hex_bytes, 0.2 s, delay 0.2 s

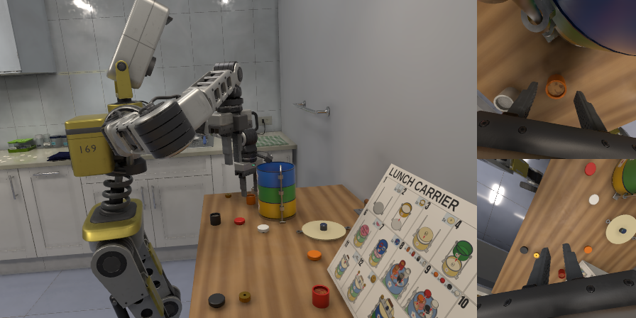R -26 204 841, 0 100 0, 69 0 72, 22. L 21 429 1229, 1 100 0, -69 0 -73, 61. Base. Camera 481, -1 24 97, 100 6 0

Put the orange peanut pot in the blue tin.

800800800800800800CD78017FF8367FC80A7F5911800800800
